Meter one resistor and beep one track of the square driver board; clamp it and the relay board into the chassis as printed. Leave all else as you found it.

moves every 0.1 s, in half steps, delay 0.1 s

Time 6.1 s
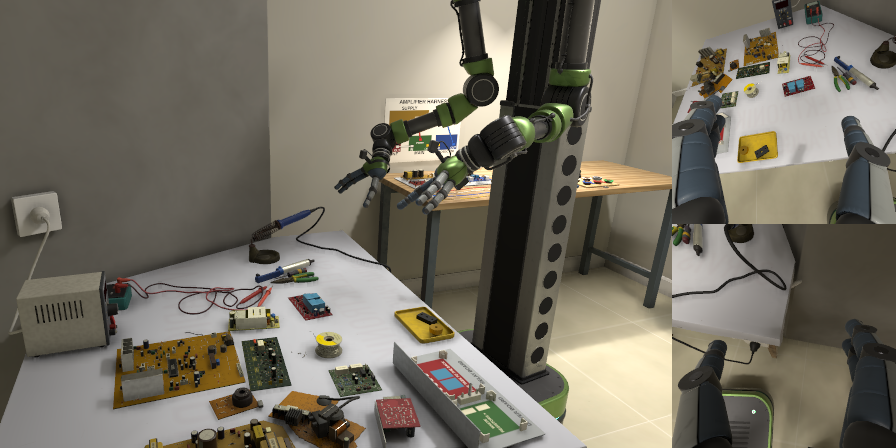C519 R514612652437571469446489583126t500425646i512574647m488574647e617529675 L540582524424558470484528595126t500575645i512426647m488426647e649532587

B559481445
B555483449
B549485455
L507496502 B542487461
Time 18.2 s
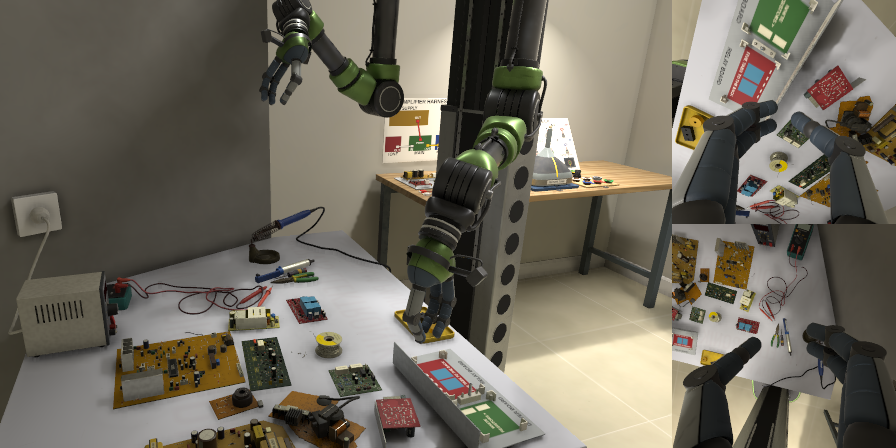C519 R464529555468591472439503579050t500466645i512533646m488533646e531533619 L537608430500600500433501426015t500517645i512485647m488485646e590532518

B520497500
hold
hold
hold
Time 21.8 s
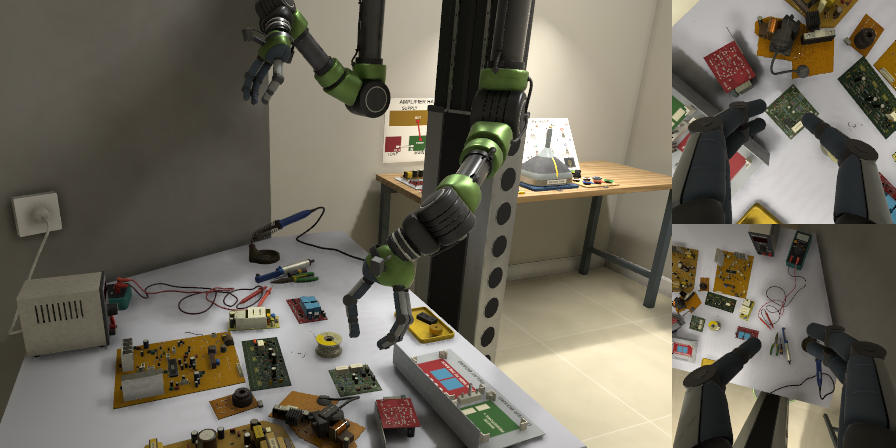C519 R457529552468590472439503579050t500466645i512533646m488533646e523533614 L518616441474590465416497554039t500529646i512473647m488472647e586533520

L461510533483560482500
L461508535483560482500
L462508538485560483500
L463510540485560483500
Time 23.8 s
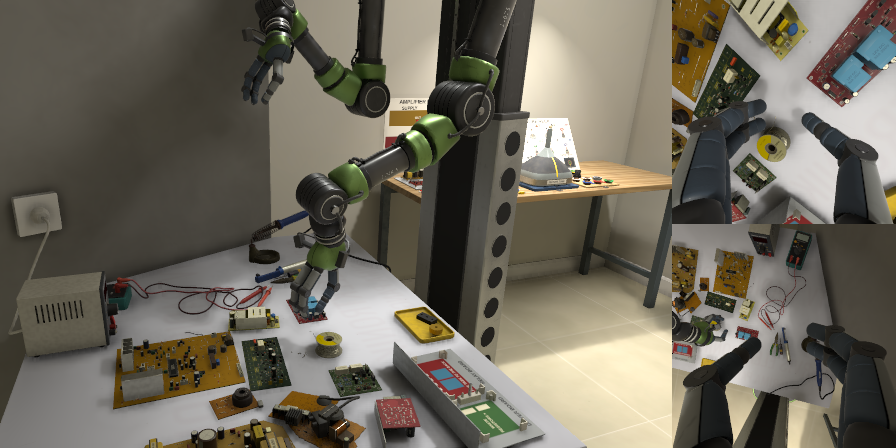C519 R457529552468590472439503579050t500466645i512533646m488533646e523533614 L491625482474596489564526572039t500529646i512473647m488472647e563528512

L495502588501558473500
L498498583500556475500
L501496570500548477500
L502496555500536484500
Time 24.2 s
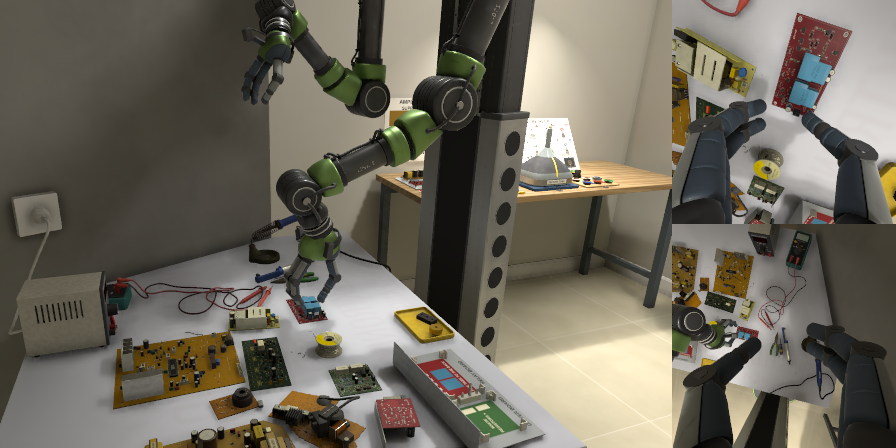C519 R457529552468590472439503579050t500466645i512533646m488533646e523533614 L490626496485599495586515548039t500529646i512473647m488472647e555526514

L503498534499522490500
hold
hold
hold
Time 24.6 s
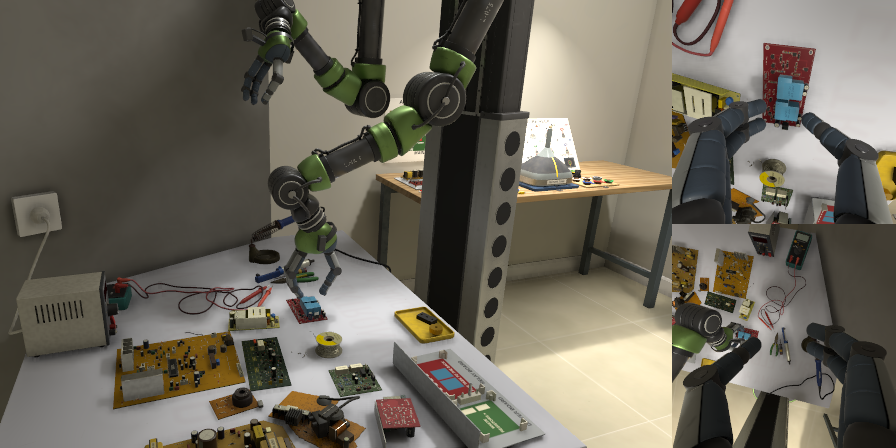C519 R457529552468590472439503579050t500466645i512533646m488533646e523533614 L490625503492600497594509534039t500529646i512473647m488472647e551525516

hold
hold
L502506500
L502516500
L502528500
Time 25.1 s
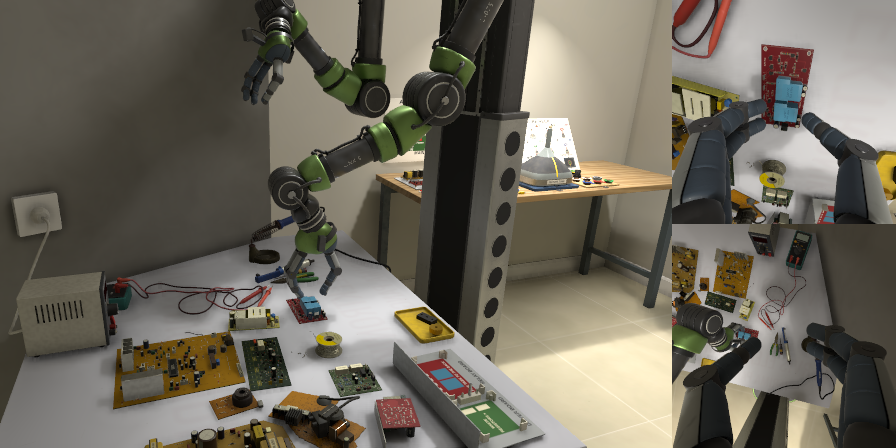C519 R457529552468590472439503579050t500466645i512533646m488533646e523533614 L491626503492600497594509533039t500529646i512473647m488472647e551524517

L504534499
L502534500
L504530499
L502522501
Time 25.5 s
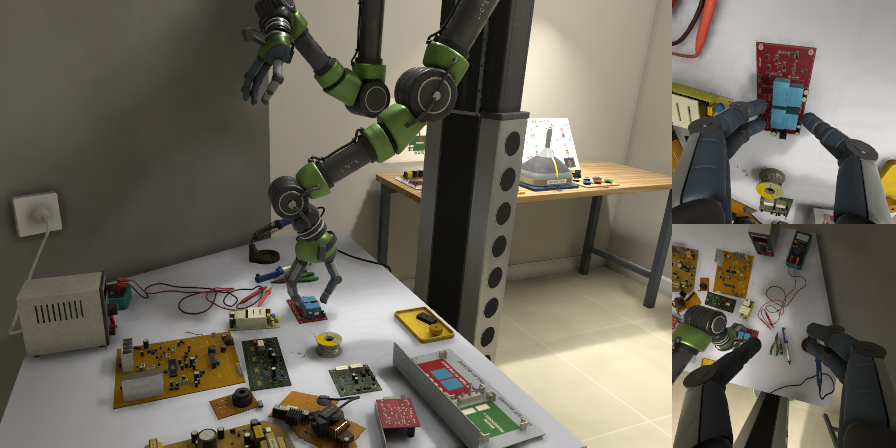C519 R457529552468590472439503579050t500466645i512533646m488533646e523533614 L491631503492600497594509533039t500529646i512473647m488472647e547522515

L502516501
hold
hold
L502500500
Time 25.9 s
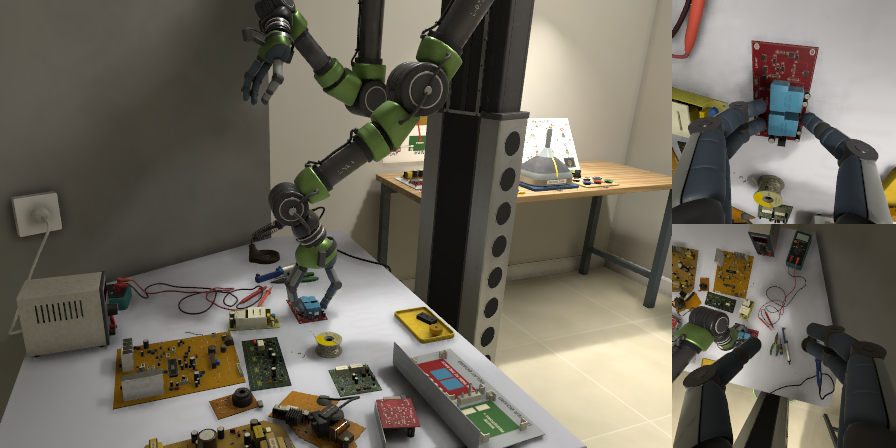C519 R457529552468590472439503579050t500466645i512533646m488533646e523533614 L491634503492600497594509533039t500529646i512473647m488472647e542520514

hold
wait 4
L504498499
hold
hold
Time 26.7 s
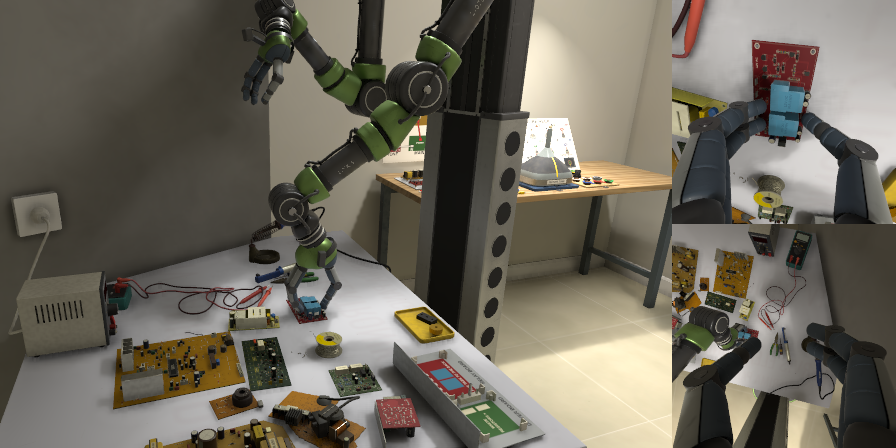C519 R457529552468590472439503579050t500466645i512533646m488533646e523533614 L491634503492600497594509533039t500529646i512473647m488472647e542519514

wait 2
Lt500491500i500509500m500508500
Lt500497500i500502500m500501500
Lt500491497i500507498m500507498
Lt500500499i500501500m500505500
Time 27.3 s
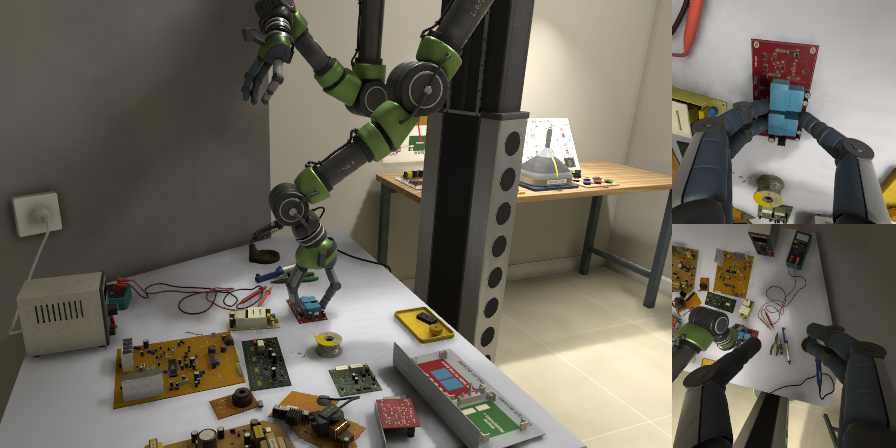C519 R457529552468590472439503579050t500466645i512533646m488533646e523533614 L491634503492600497594509534031t500524646i512477647m488476647e542520514

Li500500501m500501500
L502498501t500493499i500505499m500504499
Lt500483495i500512496m500510497
Lt500478492i500516494m500515495
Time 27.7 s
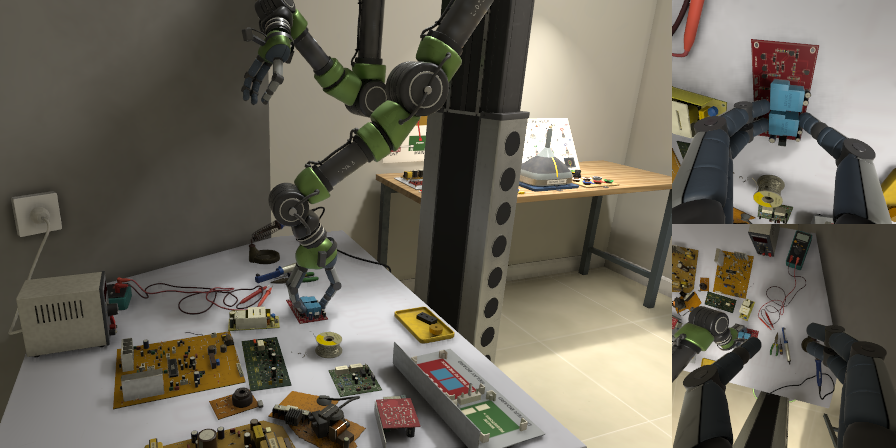C519 R457529552468590472439503579050t500466645i512533646m488533646e523533614 L491634503492600497594509533030t500524645i512477647m488477646e542520514

Lt500481492
Lt500481492i500517494m500517494
hold
Lt500481493
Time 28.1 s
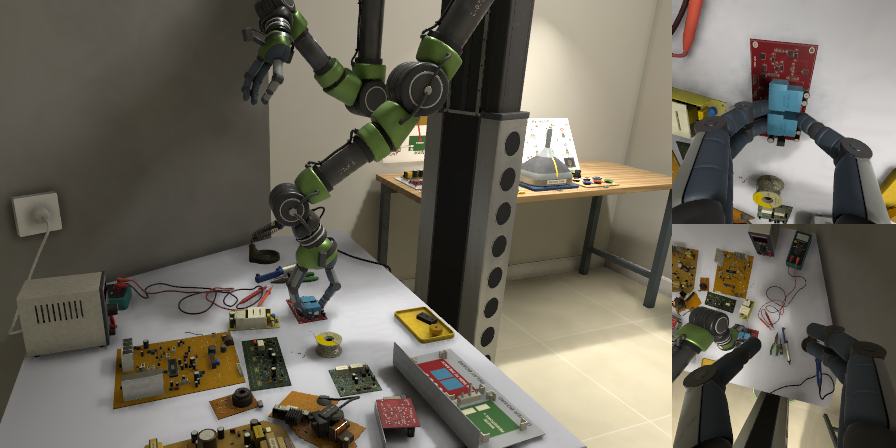C519 R457529552468590472439503579050t500466645i512533646m488533646e523533614 L491634503492600497594509533026t500521644i512478646m488477646e542520514

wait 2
L502492500
L502484500
L505460497500500502500
L514438490497500505500
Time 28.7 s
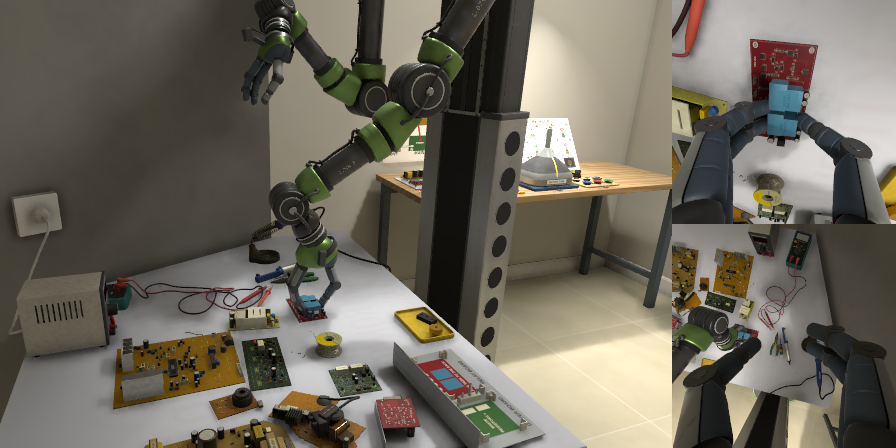C519 R457529552468590472439503579050t500466645i512533646m488533646e523533614 L491633503492600497594509533026t500521644i512478646m488477646e543520514

L538428472493498514500
L562430451486498524500
R504498501 L586440431482496534500
L601448419477496539500
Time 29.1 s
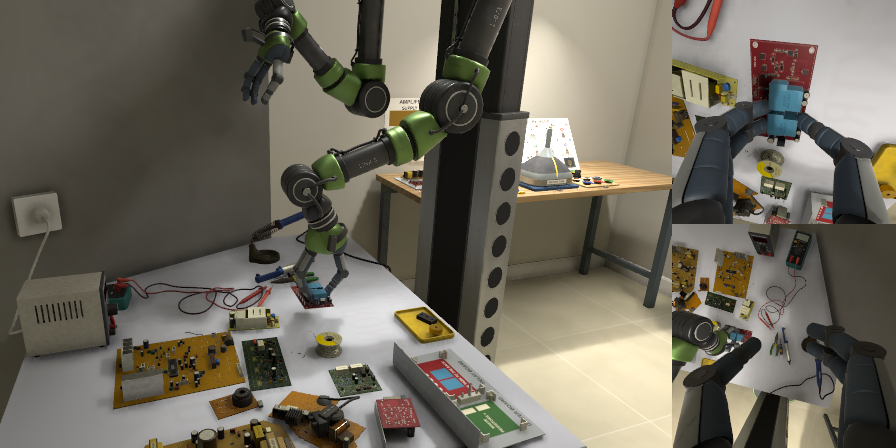C519 R457529552468590472439503579050t500466645i512533646m488533646e523533614 L496623498484598493593517534026t500521644i512478646m488477646e561528518

L610456412476496535500
L611464410476496529500
L610474406477496514500
L610484404480494503500
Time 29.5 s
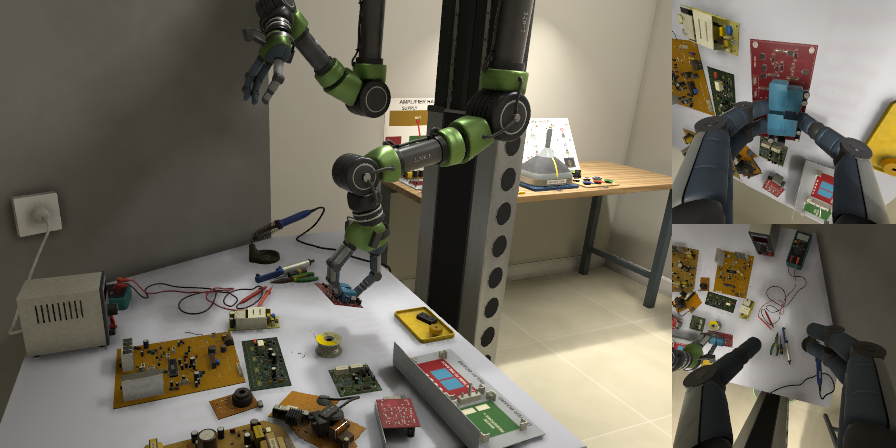C519 R457529552468590472439503579050t500466645i512533646m488533646e523533614 L512616484467593481587537532026t500521644i512478646m488477646e587533525

L609490402482492492500
L609494402485492489500
L610496404488492486500
L608502405496494484500
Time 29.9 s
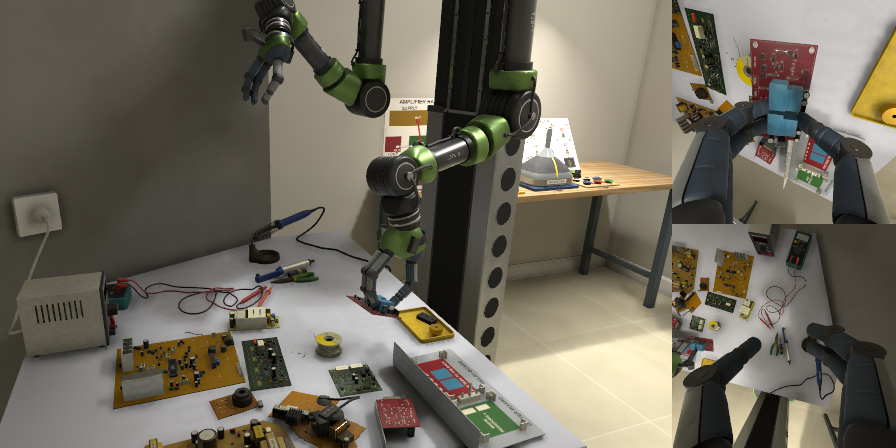C519 R457529552468590472439503579050t500466645i512533646m488533646e523533614 L528615469470591472587539532026t500521644i512478646m488477646e595533530

L604510406509496479500
L602518404523498476500
L598524405534498473500
L594526408541500473500
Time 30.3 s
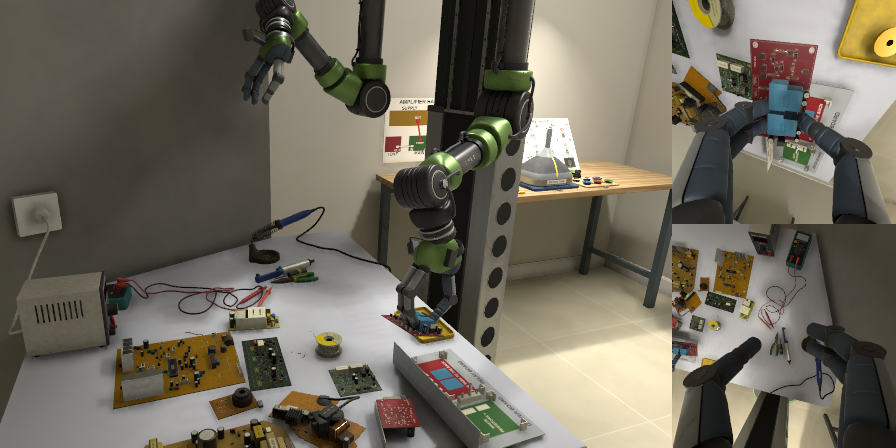C519 R457529552468590472439503579050t500466645i512533646m488533646e523533614 L545616454480595476589528535026t500521644i512478646m488477646e591533528

L579522422537500476500
L563516441529500482500
L541510465518500489500
L523504484
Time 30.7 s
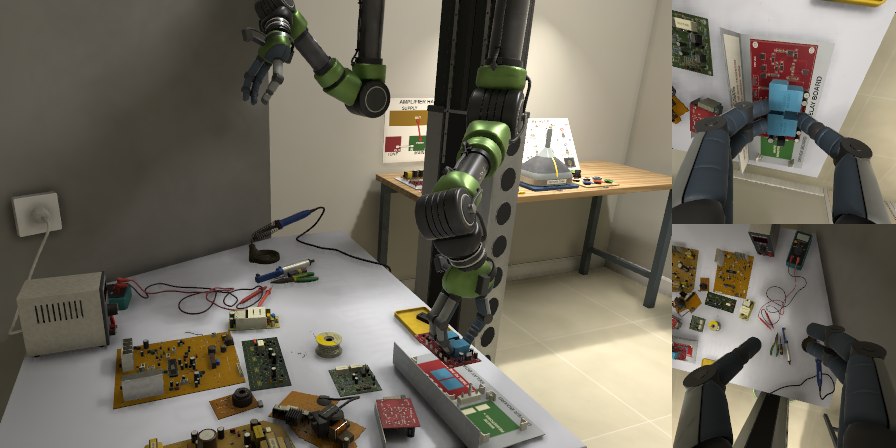C519 R457529552468591472439503579050t500466645i512533646m488533646e523533614 L557620443491599495592510539026t500521644i512478646m488477646e582532513

hold
hold
L500498500
hold
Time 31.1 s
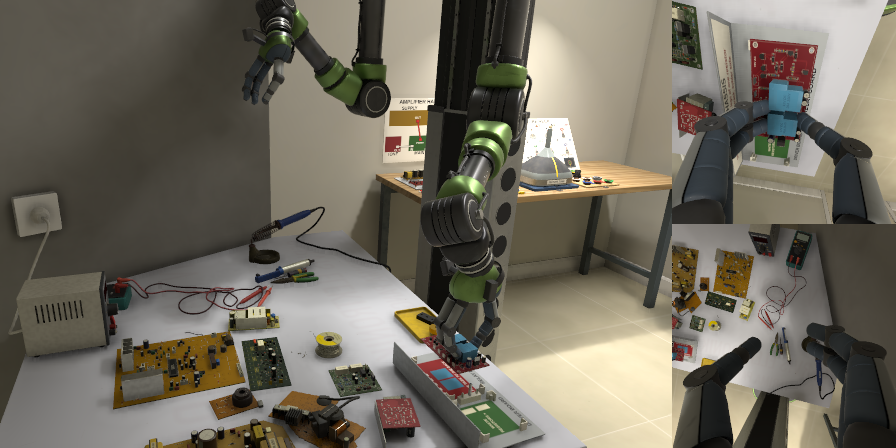C519 R457529552468590472439503579050t500466645i512533646m488533646e523533614 L559621442492600497592508539026t500521644i512478646m488477646e581531509

hold
L495506497
L490516494500502498500
L487528491
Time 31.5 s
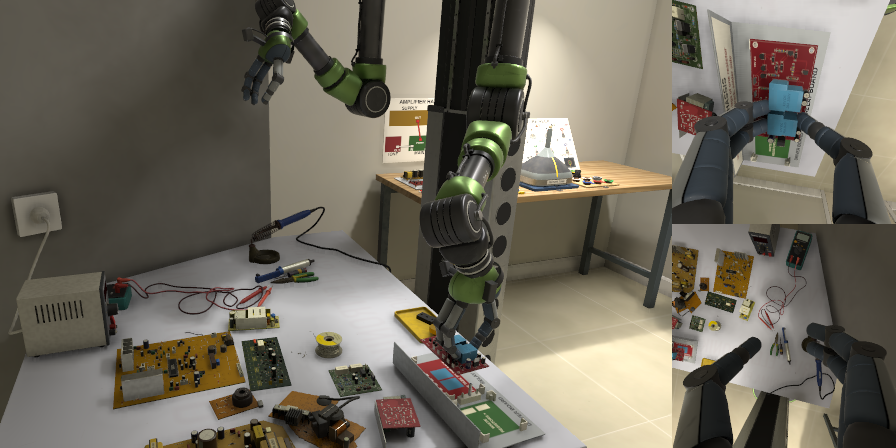C519 R457529552468590472439503579050t500466645i512533646m488533646e523533614 L558621441492600497592508539026t500521644i512478646m488477646e581531508

L487536491502502500500
L490534494502502500500
L495528495
hold
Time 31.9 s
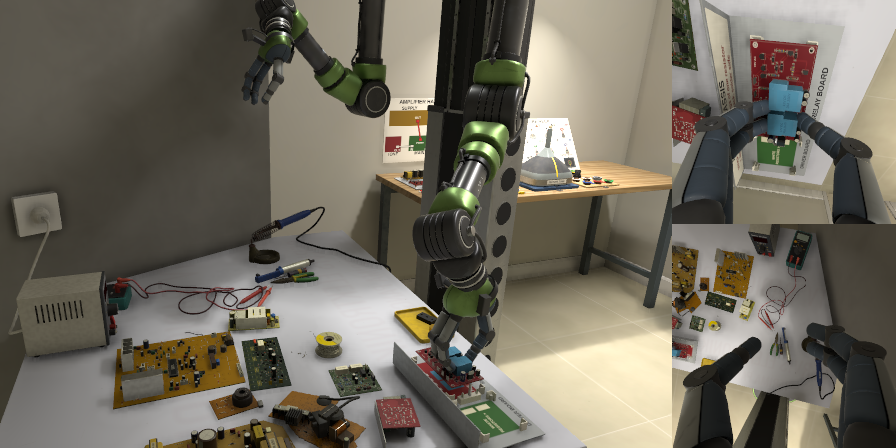C519 R457529552468590472439503579050t500466645i512533646m488533646e523533614 L556627440493600498592507538026t500521644i512478646m488477646e578529503

L500506500
hold
hold
hold
hold
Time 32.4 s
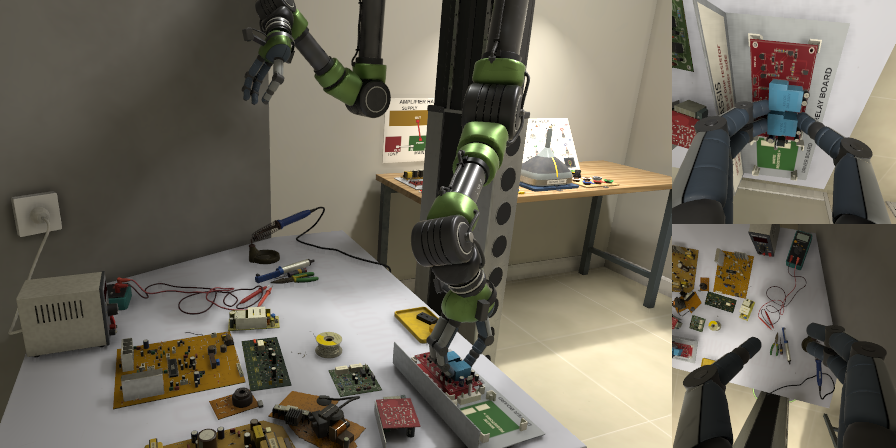C519 R457529552468590472439503579050t500466645i512533646m488533646e523533614 L556628439493600498592507538026t500521644i512478646m488477646e577529501

hold
L500498502
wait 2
L501500504
L499502504
L500504506
L499504504
L501506504
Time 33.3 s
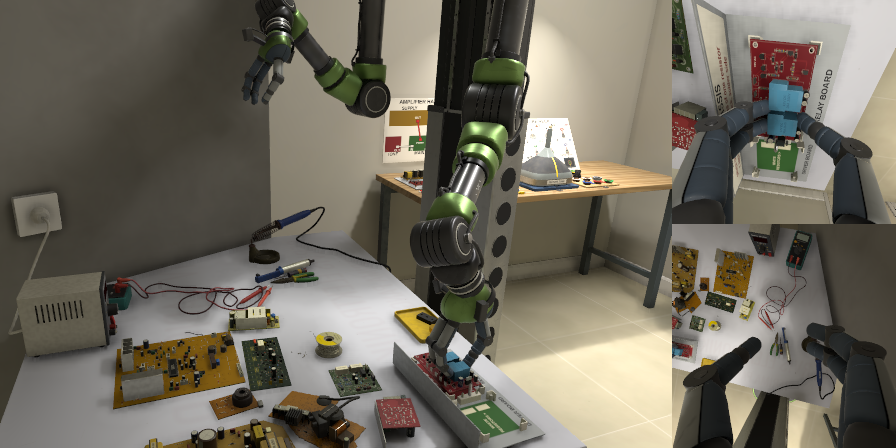C519 R457529552468590472439503579050t500466645i512533646m488533646e523533614 L556629440493600498592507538026t500521644i512478646m488477646e577529501

L500508502
L502508501
L500508502
L500506502
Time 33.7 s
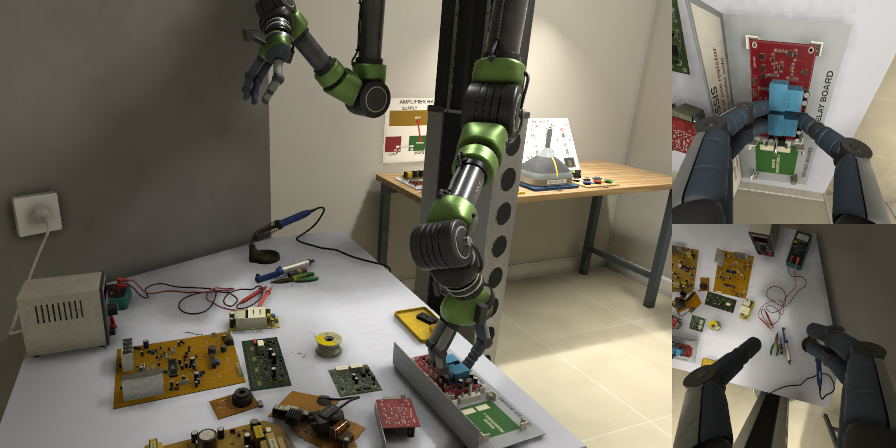C519 R457529552468590472439503579050t500466645i512533646m488533646e523533614 L556630440493600498592507538026t500521644i512478646m488478646e576529501

L500504502
L500498502
hold
hold
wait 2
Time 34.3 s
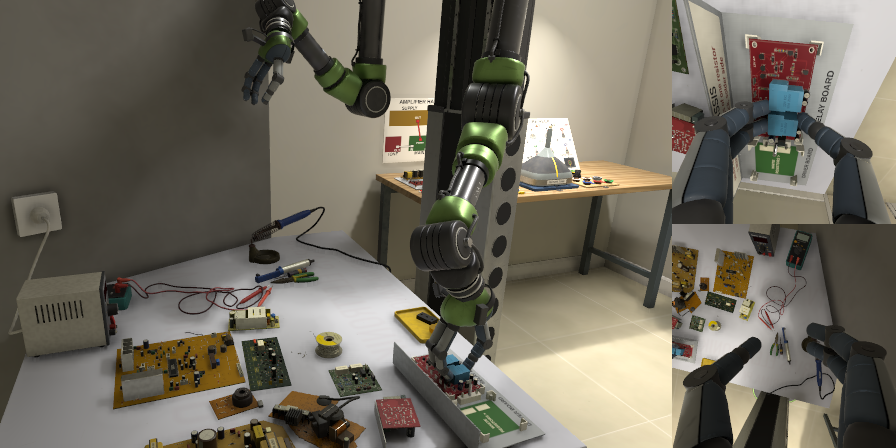C519 R457529552468590472439503579050t500466645i512533646m488533646e523533614 L556630440493600498592507538026t500521644i512478646m488478646e576529500

hold
R505502497500502498500t500505500i500494500m500494500 Lt500488496i500511497m500511497
R512508489t500511500i500488500m500488500 Lt500497499i500503499m500503499
R520516472497506495500t500511500i500488500m500488500 Lt500501500i500499500m500499500
R530524457496510493500t500504499i500497499m500497499 Lt500502500i500498500m500497500
R540532445496514491500t500516495i500488496m500488496 Lt500503500i500496500m500496500
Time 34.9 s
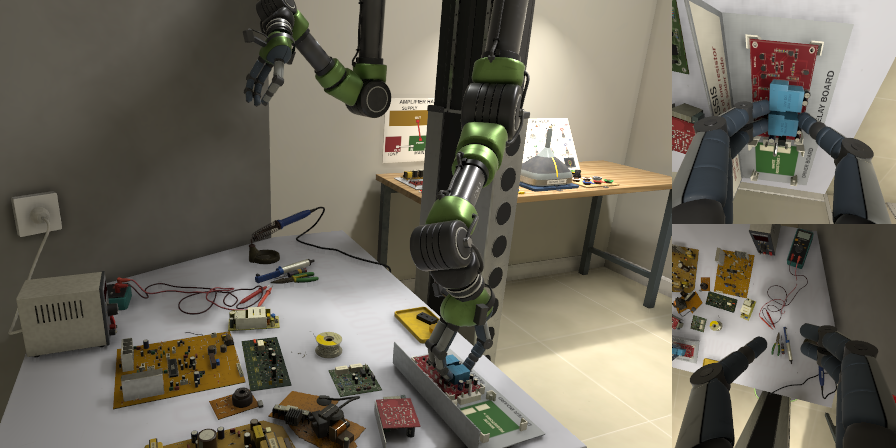C519 R458530550469591472440504580032t500474645i512524647m488524647e524533615 L556630440493600498592507538029t500523645i512478646m488477646e576529500

R547538434495516489500t500502500i500498500m500498500 L500496502i500497500
R548540430495516487500t500515495i500488497m500488497 L500488502m500499500
R550542428493516487500t500496503i500503502m500503502 L500474502t500502500i500498500
R550542428493516487500t500508498i500494499m500494499 L502448501499498502500m500499500
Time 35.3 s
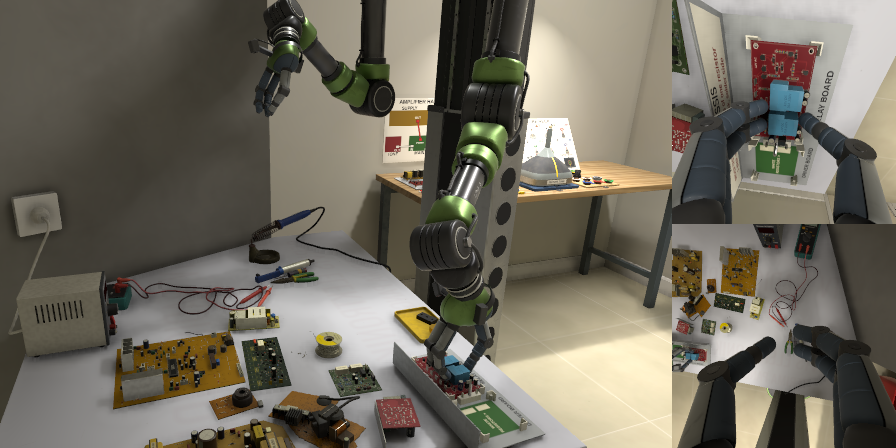C519 R465535541472592472447509584017t500483643i512517645m488517645e526533617 L556630440493600498592507538035t500526645i512474646m488474646e576529501

R552544429493516487500t500492503i500505502m500505502 L507422502497496505500t500502500
R552542429493516487500 L516402504493486512500
R552542429493516487500 L527390508489478521500
R552540427493516487500t500497501 L538388511483468529500
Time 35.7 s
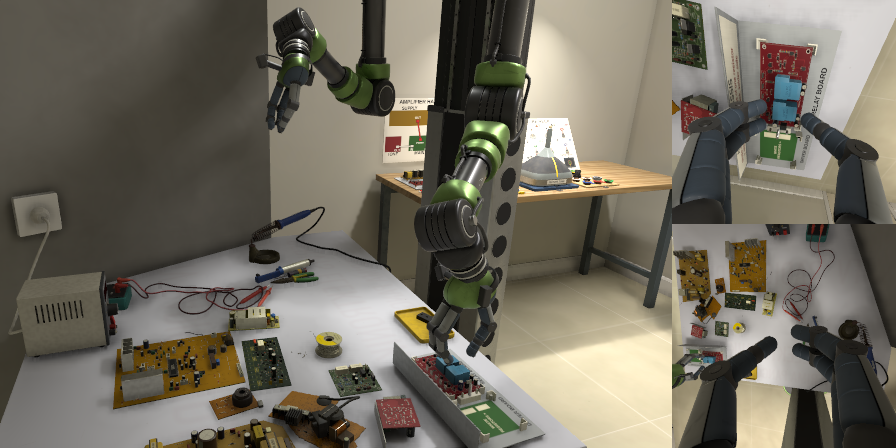C519 R472542529476593472455515588018t500482644i512517646m488517646e527533619 L556620440491600497591509539038t500528645i512473646m488473646e580531507

R550540428493516487500 L544388511480464536500
R549540426495516487500 L549388512479460538500
R550542428495516487500 L549390512477458541500
R550542428495516487500 L549390512477458541500
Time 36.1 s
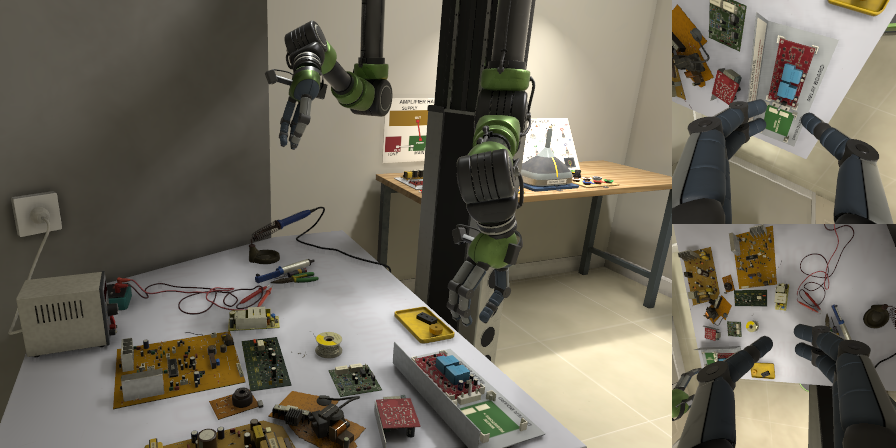C519 R480548517480594471465520591023t500479645i512519646m488519646e525533619 L562603441476596485580528553038t500528645i512473646m488473646e587533522

R552542427493516487500 L549392512477458541500
R552542427493516487500 L549390512477458541500
R552542427492516485500 L547392513477458541500
R550542428492518485500 L547392513477458541500
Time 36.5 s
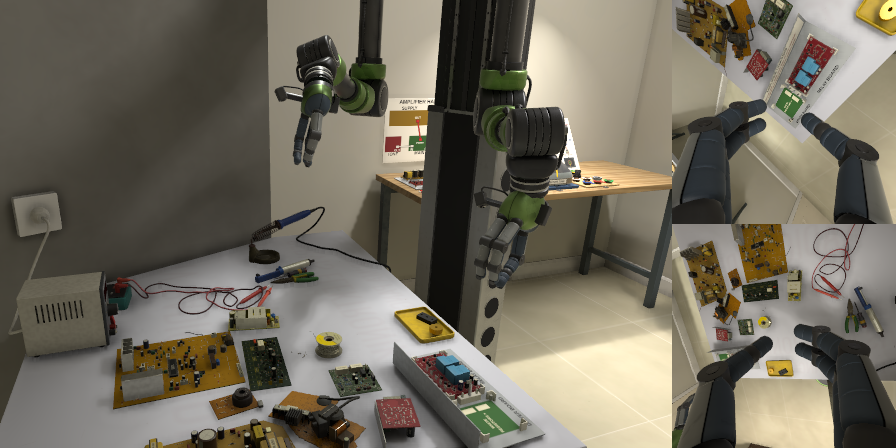C519 R488555505483594470474525593024t500479645i512519646m488519646e523533615 L569586442462586467558551564038t500528645i512473646m488473646e590532535

R550540428493516487500 L547392513477458539500
R547540432495516487500 L547394513477458539500
R544536437495514489500 L544398511479460538500
R535528452496512491500 L538414511482466534500
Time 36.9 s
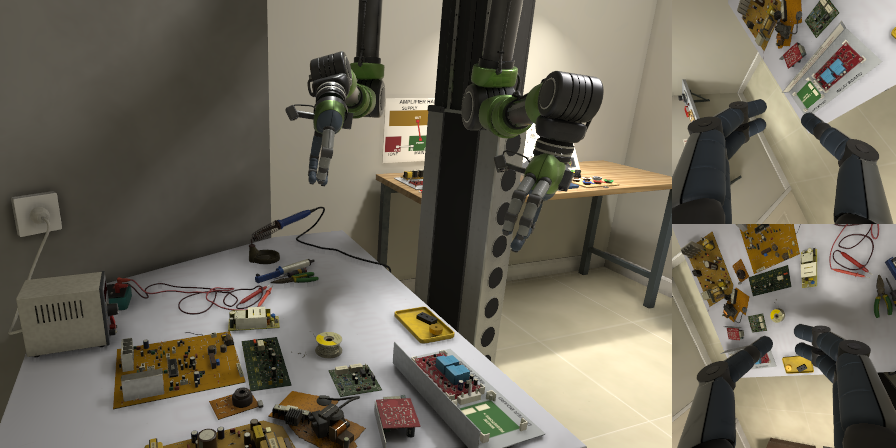C519 R495562494487594469485529594024t500479645i512519646m488519646e521533610 L576569443455572447530568567038t500528645i512473646m488473646e587531546

R527518466 L529434507486474524500
R514510482497504497500 L518460506491484515500
hold
L503492503
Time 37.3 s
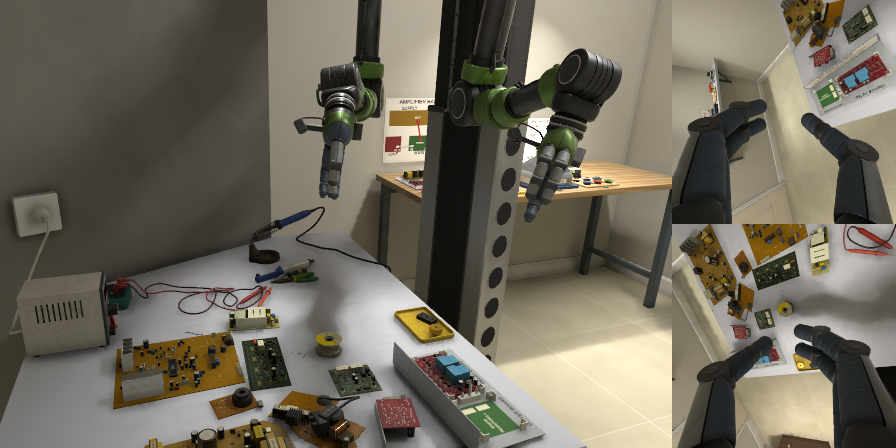C519 R500566487490594468491531595024t500479645i512519646m488519646e521532605 L581558444454560434509577564038t500528645i512473646m488473646e582529550

hold
hold
R501500504
R501506504e500506502 L500504502e500506500
R501516504e500518500 L500516502e498518500
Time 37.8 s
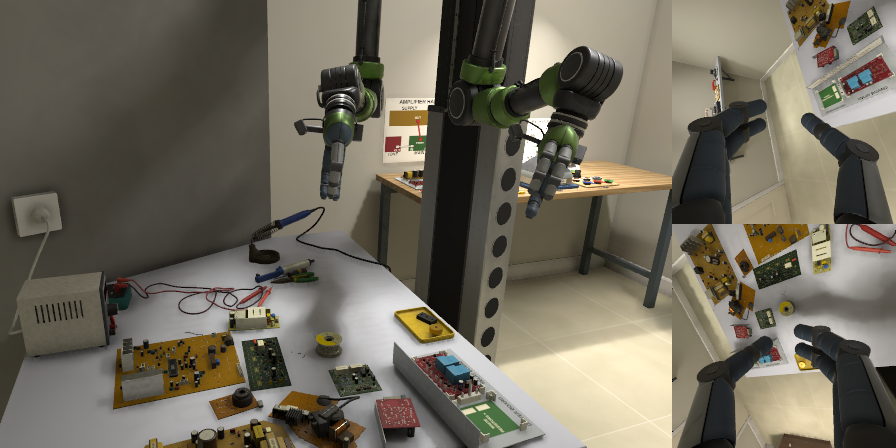C519 R500566487490594467491532594024t500479645i512519646m488519646e521532605 L581557444454559433507577563038t500528645i512473646m488473646e581529551

R500532502e500534500 L500532502e498534500
R500548502e500548500 L501548504e498546500
R500562502e500554500 L501562504e499554502
R502568501e500558502 L500568502e499556502
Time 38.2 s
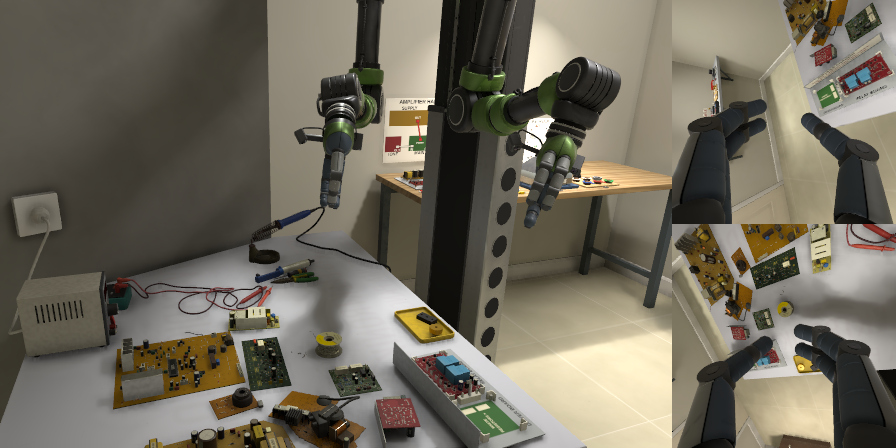C519 R500572487490594467491532594024t500479645i512519646m488519646e521536605 L581562444454559433507577563038t500528645i512473646m488473646e581533551

R502564501e500558502 L500566502e499558502
R502560501e500558500 L502560501e498558500
R500556502e500558500 L502556501e498558500
R500556502e500558500 L502556501e498558500
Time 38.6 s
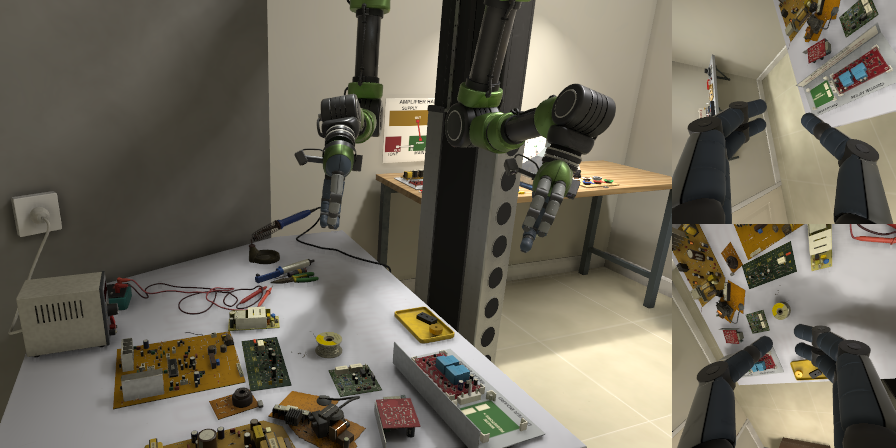C519 R500582487490594467491532594024t500479645i512519646m488519646e521545606 L581572444454559433507577563038t500528645i512473646m488473646e581542551

R500554502e500558500 L500554502e500558500
R500554502e500558500 L500554502e500558500
R500554502e500558500 L500554502e500558500
R500556502e500558500 L500556502e500558500
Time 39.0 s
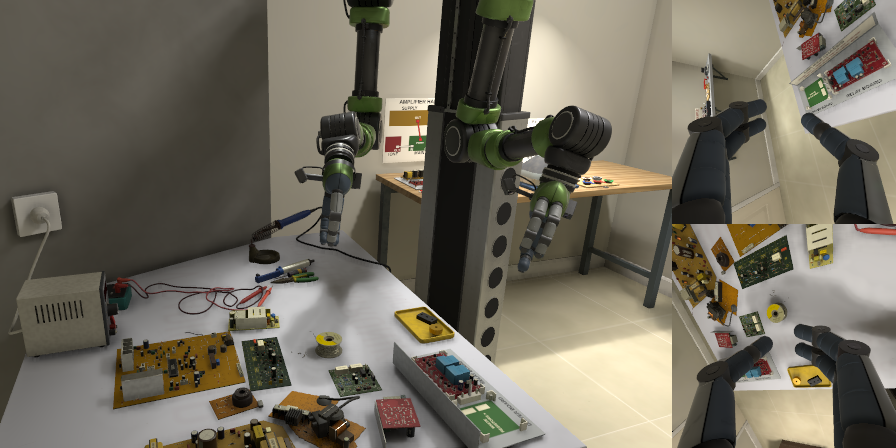C519 R500591487490594467491532594024t500479645i512519646m488519646e521554606 L581581444454559433507577563038t500528645i512473646m488473646e581551551

R500556502e500558500 L500556502e500558500
R500558502e500558500 L500556502e498558500
R500554502e500558500 L500554502e500558500
R500552502e500558500 L500552502e500558500
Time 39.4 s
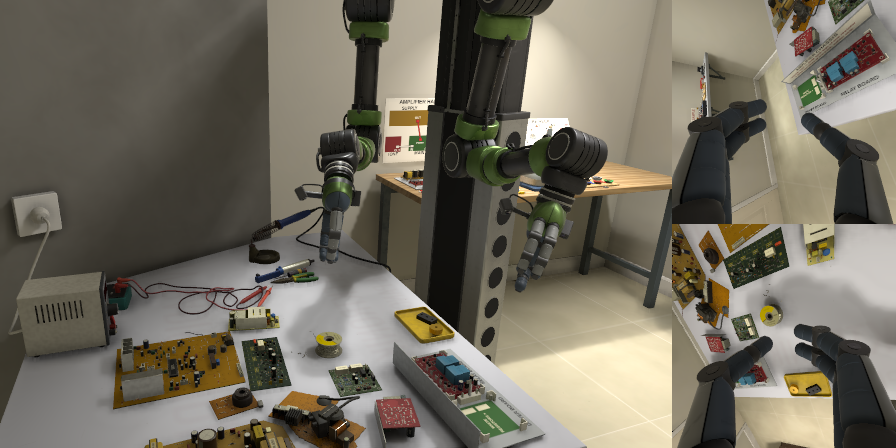C519 R500600487490594467491532594024t500479645i512519646m488519646e521563606 L581590444454559433507577563038t500528645i512473646m488473646e581560551

R500544502e500558500 L500544502e500558498
R500532502e500546498 L500532502e500548498
hold
hold
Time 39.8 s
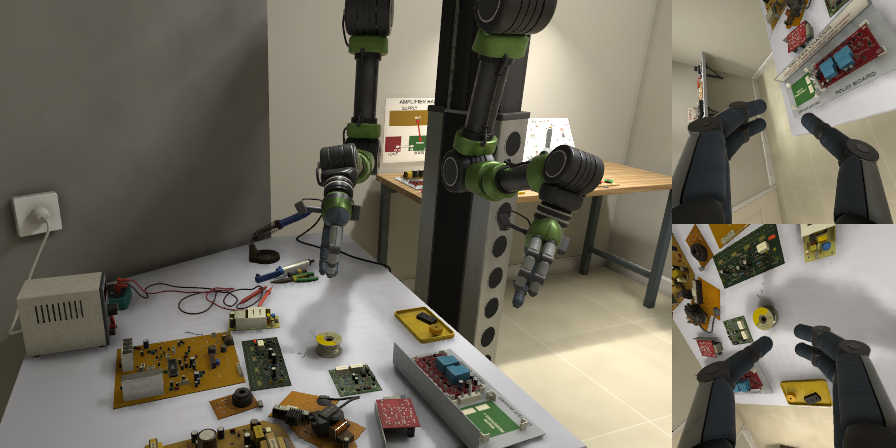C519 R500606487490594467491532594024t500479645i512519646m488519646e521572605 L581597444454559433507577563038t500528645i512473646m488473646e581569551

hold
hold
B500500502
B501501514
B503503532
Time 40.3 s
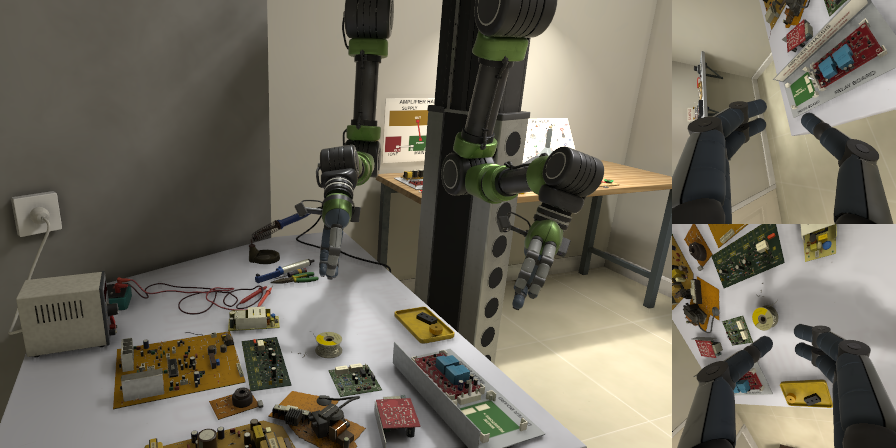C519 R501607486490594467491532594024t500479645i512519646m488519646e521573605 L582597444455559433507577563038t500528645i512473646m488473646e581570551

L502502501 B505504549
R502502500 B505505559
L502502500 B505505560
B504505553
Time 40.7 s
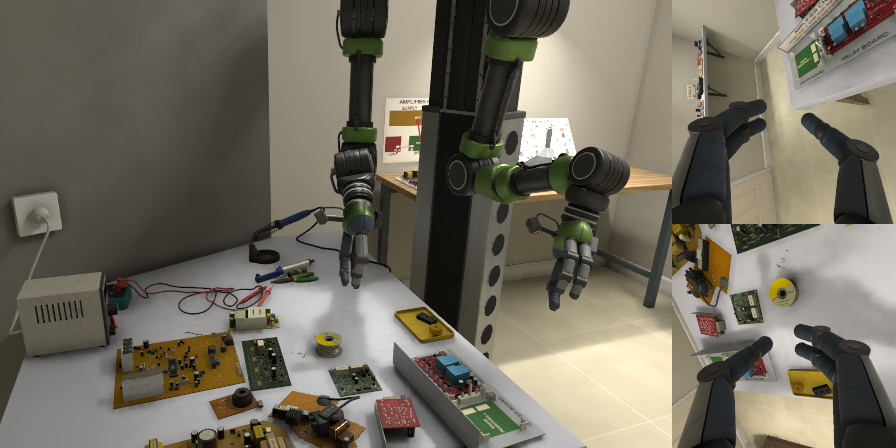C519 R514607475495594466478532592024t500479645i512519646m488519646e518573597 L601598444464559428498577564038t500528645i512473646m488473646e585570550

B503503538
L499498504498500500500 B502501519
L499498504 B508497504
B519491499
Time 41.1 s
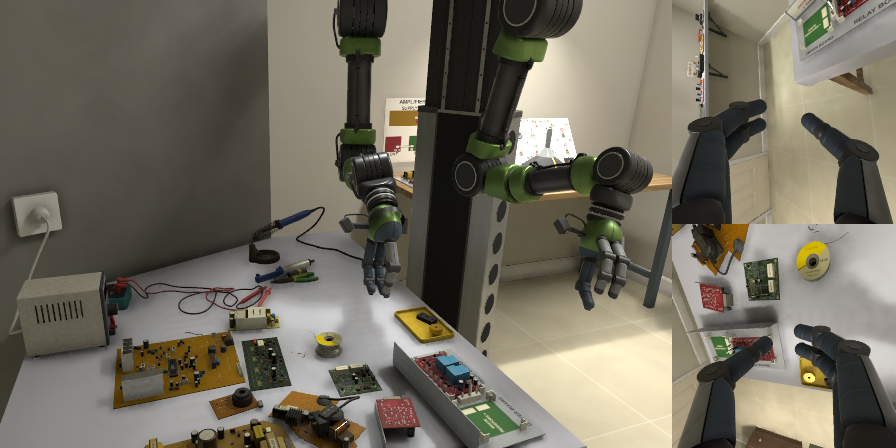C519 R524607468498594466469532590024t500479645i512519646m488519646e516573589 L613598446471559424492577563038t500528645i512473646m488473646e588570550

B528486499
L491500496 B527486500
B516492499
R502498501
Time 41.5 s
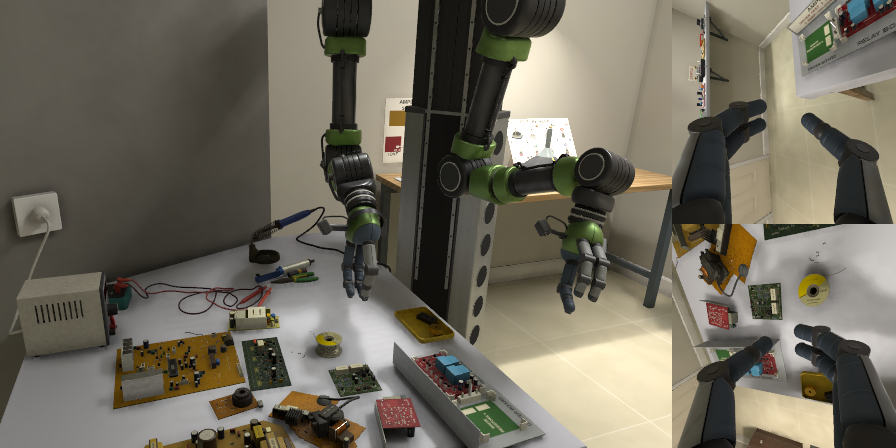C519 R513608464498594466470532590024t500479645i512519646m488519646e507573585 L601598441471559424492577563038t500528645i512473646m488473646e578570546

hold
hold
hold
hold
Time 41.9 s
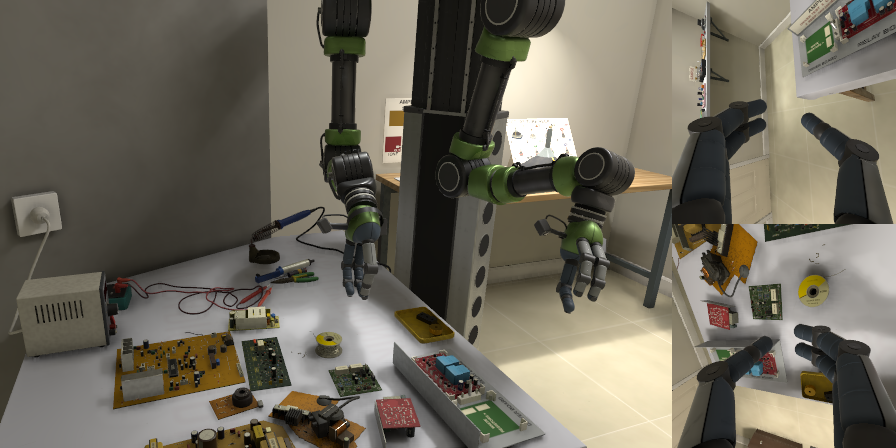C519 R515607465497594466469532590024t500479645i512519646m488519646e506573585 L603597442471558424491578563038t500528645i512473646m488473646e577570545

hold
hold
hold
hold
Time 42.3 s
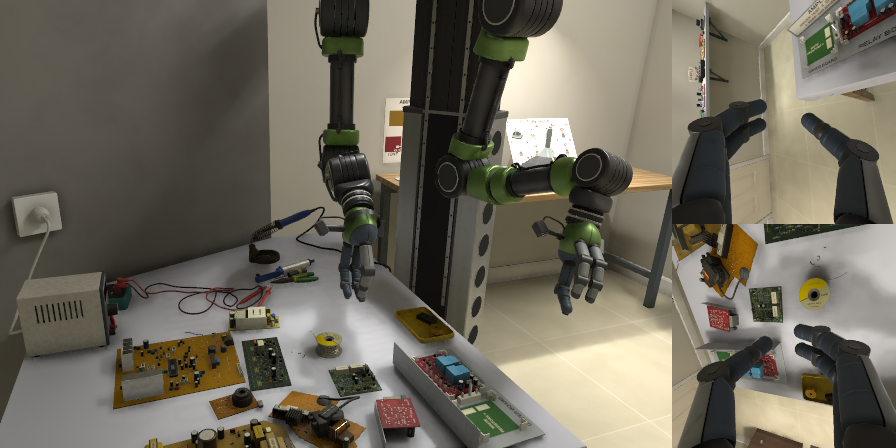C519 R513607464498594466470532590024t500479645i512519646m488519646e506573584 L602598441471559424492577563038t500528645i512473646m488473646e577570545

hold
hold
hold
hold
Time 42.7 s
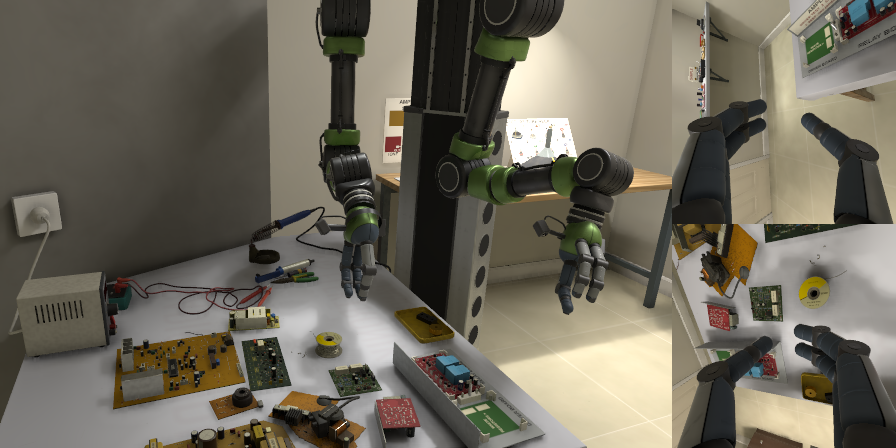C519 R514607464498594466470532590024t500479645i512519646m488519646e506573584 L602598441471558424492577563038t500528645i512473646m488473646e577570545

R499508494504500499500
R496520483512500499500
R492542461524502498500
R488562443534502497500
